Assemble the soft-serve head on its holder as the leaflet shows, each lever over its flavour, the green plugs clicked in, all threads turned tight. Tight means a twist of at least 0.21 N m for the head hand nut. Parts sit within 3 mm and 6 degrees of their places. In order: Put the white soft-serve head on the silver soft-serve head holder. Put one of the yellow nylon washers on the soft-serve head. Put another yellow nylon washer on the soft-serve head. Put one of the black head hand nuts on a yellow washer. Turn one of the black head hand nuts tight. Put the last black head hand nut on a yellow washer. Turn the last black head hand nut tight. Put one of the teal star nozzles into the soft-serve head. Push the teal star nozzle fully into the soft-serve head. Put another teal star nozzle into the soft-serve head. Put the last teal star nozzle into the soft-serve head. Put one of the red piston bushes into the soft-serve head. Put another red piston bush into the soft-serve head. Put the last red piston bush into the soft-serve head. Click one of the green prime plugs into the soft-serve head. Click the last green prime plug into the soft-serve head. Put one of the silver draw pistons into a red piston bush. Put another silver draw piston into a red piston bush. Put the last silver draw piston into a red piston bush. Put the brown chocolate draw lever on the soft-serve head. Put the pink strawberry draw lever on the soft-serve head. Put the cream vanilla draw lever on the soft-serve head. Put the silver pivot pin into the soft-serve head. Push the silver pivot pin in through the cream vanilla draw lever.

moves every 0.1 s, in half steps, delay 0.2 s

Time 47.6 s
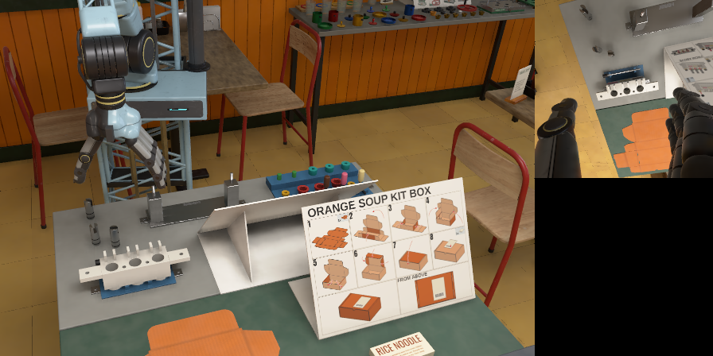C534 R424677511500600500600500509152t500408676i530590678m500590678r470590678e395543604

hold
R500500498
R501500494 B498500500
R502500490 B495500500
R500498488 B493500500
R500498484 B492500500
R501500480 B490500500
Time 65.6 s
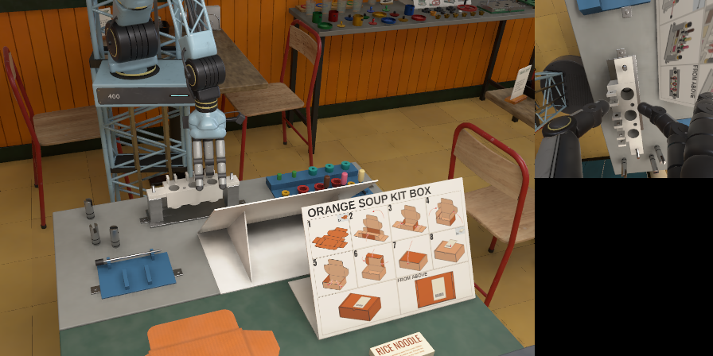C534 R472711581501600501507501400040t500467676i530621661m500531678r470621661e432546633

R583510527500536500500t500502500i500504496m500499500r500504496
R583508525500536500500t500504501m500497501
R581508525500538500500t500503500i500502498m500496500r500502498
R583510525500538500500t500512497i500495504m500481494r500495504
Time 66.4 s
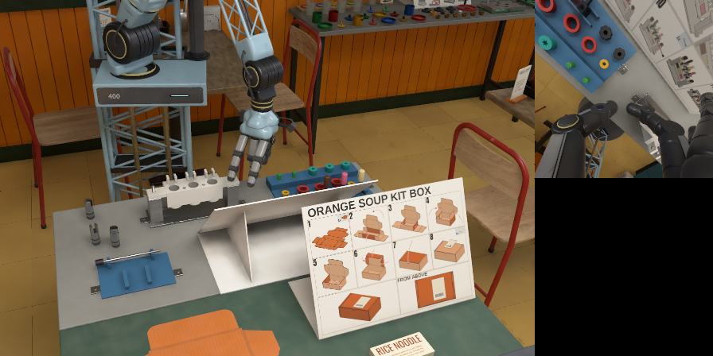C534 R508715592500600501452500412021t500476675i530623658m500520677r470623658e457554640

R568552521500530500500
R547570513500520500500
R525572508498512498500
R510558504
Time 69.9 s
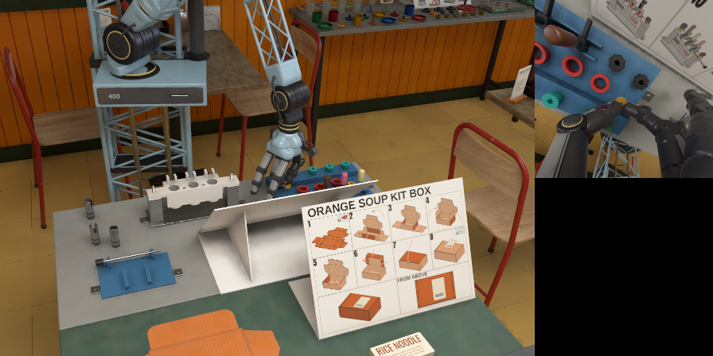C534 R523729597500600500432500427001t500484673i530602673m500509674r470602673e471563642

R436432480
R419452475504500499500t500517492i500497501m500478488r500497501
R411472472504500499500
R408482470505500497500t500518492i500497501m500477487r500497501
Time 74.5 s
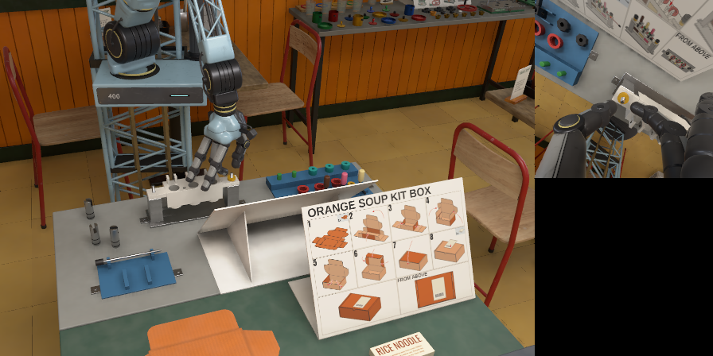C534 R483710581506600506436508423025t500475676i530624658m500523678r470624658e440548635

R542504515498464500500
R540502514496464497500
R541502512496462497500
R542502515498462498500
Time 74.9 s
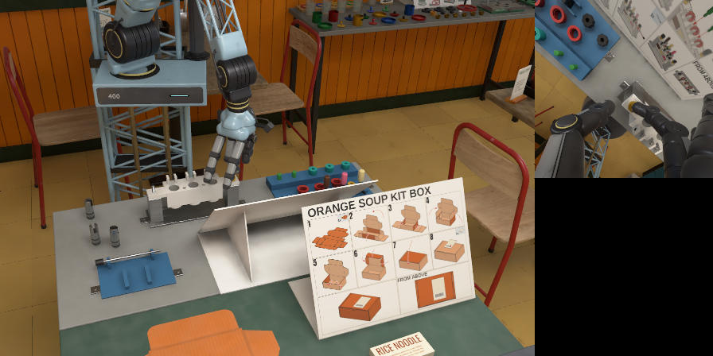C534 R492711584505600505459506409028t500473676i530625657m500524678r470625657e443549635

R542504515498464498500
R540502514498464498500
R540502514498462500500
R543502513496464499500
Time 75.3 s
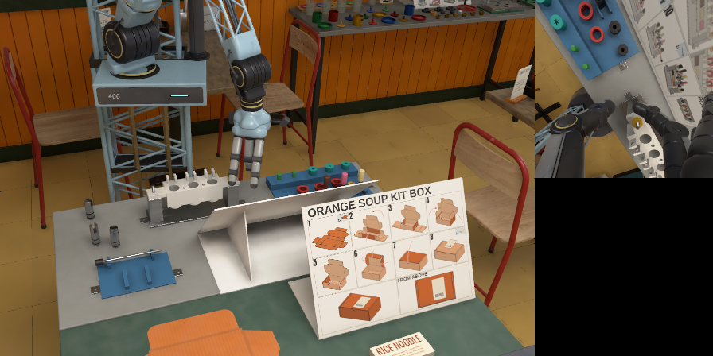C534 R501712587504600505486505401028t500473676i530625657m500525678r470625657e446551633

R543502513498464498500
R540502514498464498500
R541502512498462498500
R542502515498462500500
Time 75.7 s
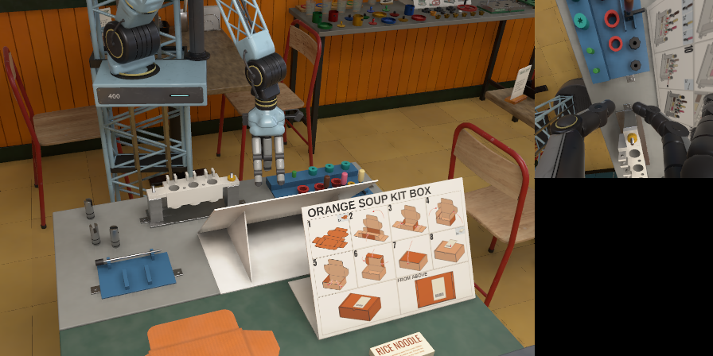C534 R510712590504600504514504401028t500473676i530625657m500525678r470625657e449553632

R540504514498464500500
R540504514498464498500
R540502514498464498500
R543500513498464498500
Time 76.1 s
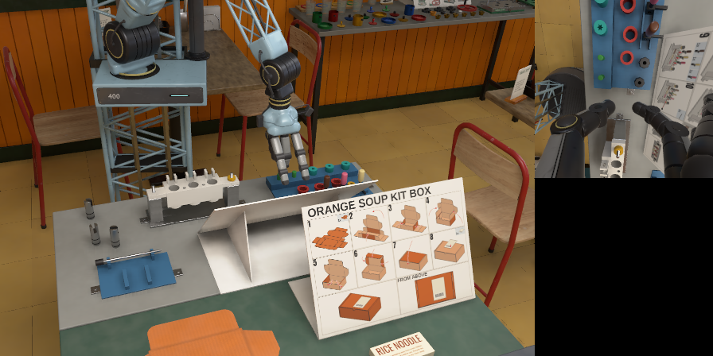C534 R519713593503600504542502409028t500473676i530625657m500525678r470625657e452555631

R542502515498462500500
R541504512498462500500
R542504515498464498500
R540502514498464498500
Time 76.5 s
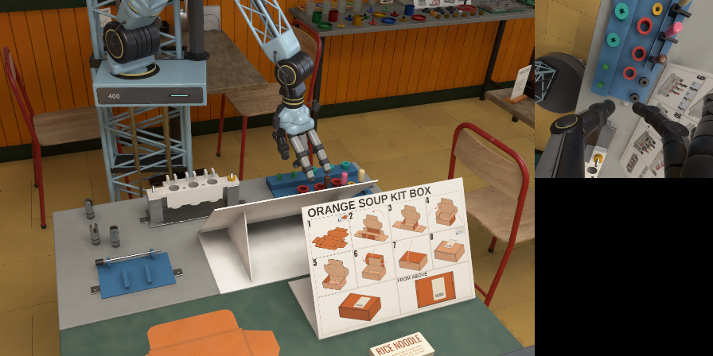C534 R528713596502600503566501425028t500473676i530625657m500525678r470625657e456558629

R540502514498462500500
R543502513498464500500
R542502515498464500500
R540502514498464500500
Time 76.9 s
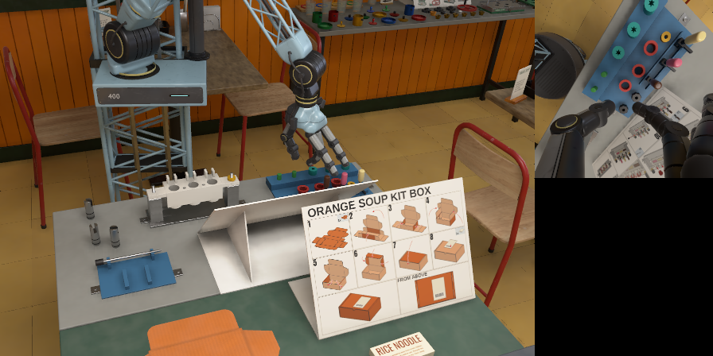C534 R537714599502600503584500445028t500473676i530625657m500525678r470625657e460561627

R540502514498462498500
R543502513498462498500
R542504515500464500500
R542502515500464500500
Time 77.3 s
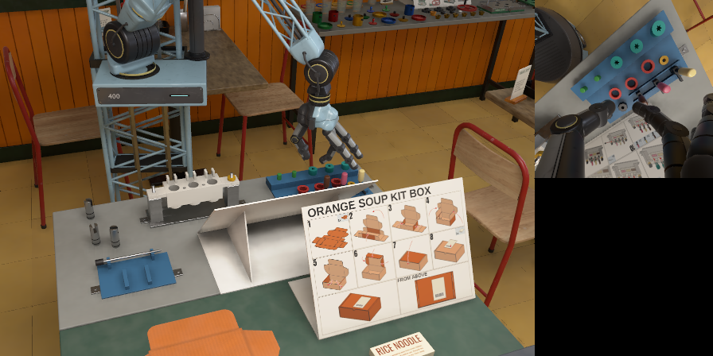C534 R546715602502600502596499471028t500473676i530625657m500525678r470625657e464565625

R540502514498464500500
R541502512498464500500
R542504515498462500500
R543504513498462498500
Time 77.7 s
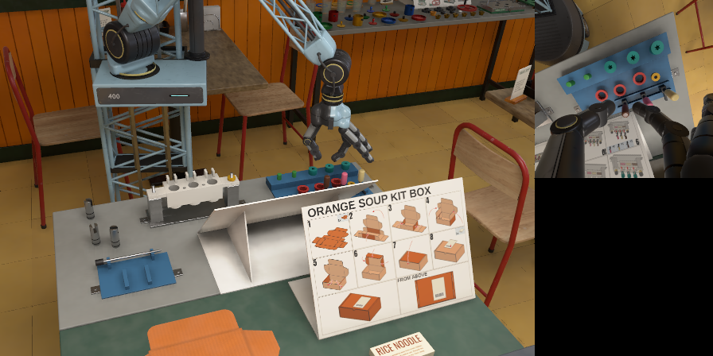C534 R555715605500600501600500498028t500473676i530625657m500525678r470625657e468570623

R540502514500464498500
R540504514500464500500
R541510512498464500500
R542520515498462500500
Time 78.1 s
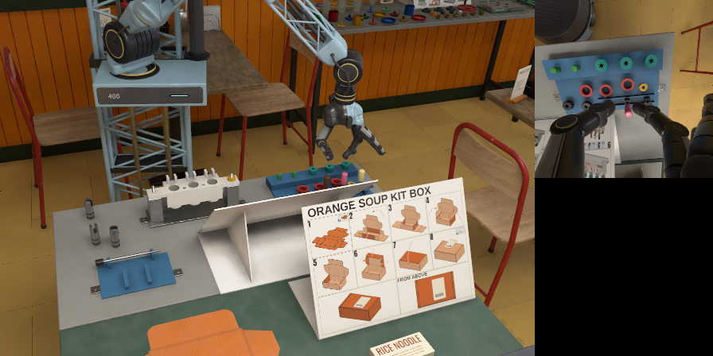C534 R564716608500600501596499526028t500473676i530625657m500525678r470625657e473575621

R542526515500462500500
R537546512500468500500
R529568511498474500500
R519568509498484498500
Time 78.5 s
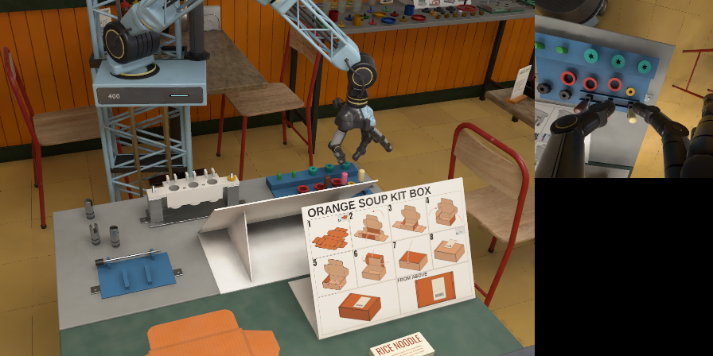C534 R573723611499600501586500551028t500473676i530625657m500525678r470625657e480584619

R508554503500494498500
R500532500500498498500
R498516500
R500506500
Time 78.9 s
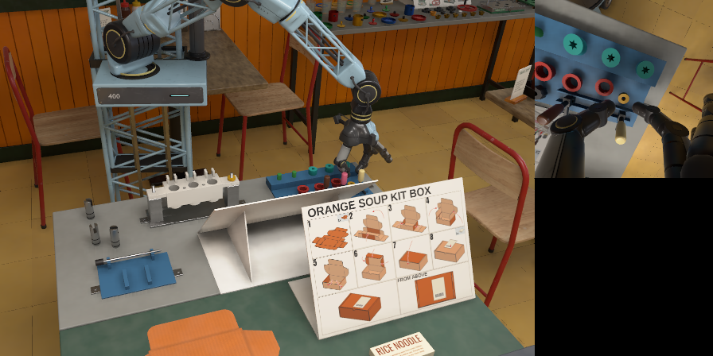C534 R576735612499600501582500558028t500473676i530625657m500525678r470625657e485592617

hold
hold
hold
hold
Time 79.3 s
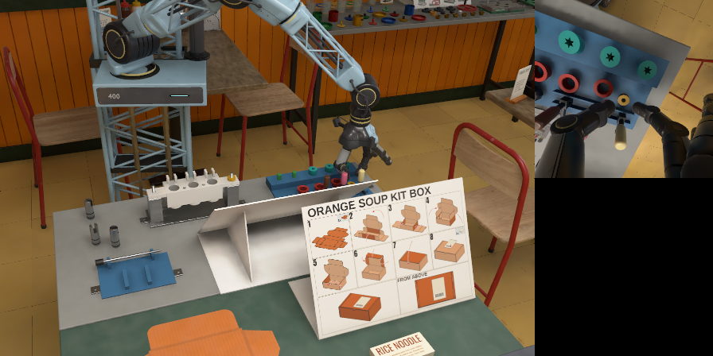C534 R576736612500600500581500558028t500473676i530625657m500525678r470625657e485593617

R500506498
R501514496
R501522496
R501524496
R500526498
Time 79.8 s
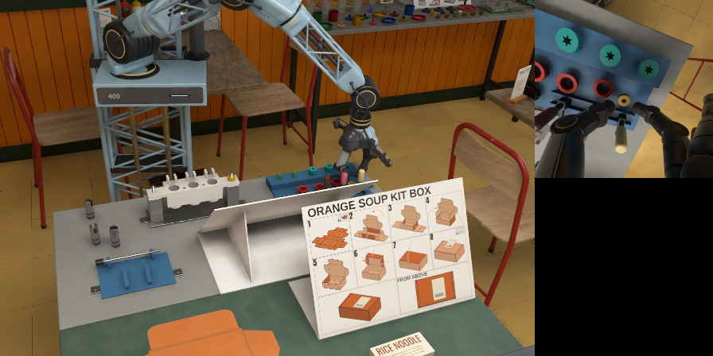C534 R576738612500600500581500558028t500473676i530625657m500525678r470625657e486594616

R500524500
R500514500
Rt500501500m500498500
Rt500504500m500495500
